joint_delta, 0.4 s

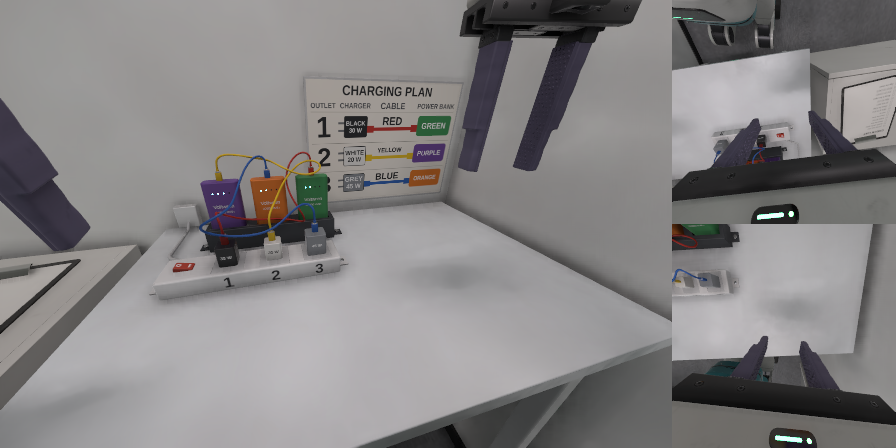R joints 151 25 -119 64 -41 115 36, 420 -210 216, -1 0 -100, 0 -100 0, 59. L joints 159 46 -98 105 -46 114 75, 298 225 195, 24 6 -97, -20 98 1, 90. Torso joints 113. Base. Head -3 26. Camera 162 -5 263, 90 -5 -44, -5 -100 0

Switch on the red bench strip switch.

done
